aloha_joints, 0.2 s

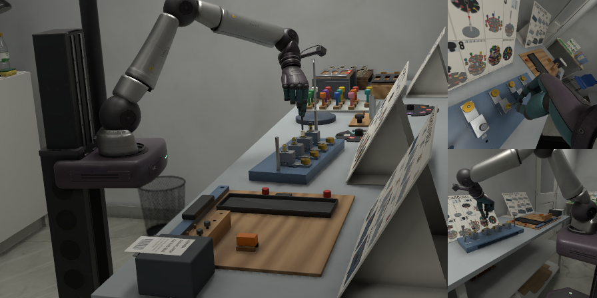R joints -43 38 -11 72 -32 85 114, 552 202 149, 2 -6 -100, 28 -96 7, 2, tips 15 34 124, 16 57 126, 6 45 62, -10 42 56, -22 41 51. Torso joints 577. Base. Camera 717 -1793 568, -19 95 -25, 98 18 -6
[-0.744, 0.667, -0.194, 1.261, -0.558, 1.475, 1.997, 0.02, 0.015, 0.034, 0.124, 0.016, 0.057, 0.126, 0.006, 0.045, 0.062, -0.010, 0.042, 0.056, -0.022, 0.041, 0.051, 0.577, 0.000, 0.000, 0.000]

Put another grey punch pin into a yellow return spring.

[-0.734, 0.662, -0.190, 1.268, -0.547, 1.465, 1.990, 0.00, 0.016, 0.047, 0.120, 0.018, 0.042, 0.120, 0.006, 0.045, 0.062, -0.011, 0.042, 0.056, -0.021, 0.041, 0.051, 0.577, 0.000, 0.000, 0.000]
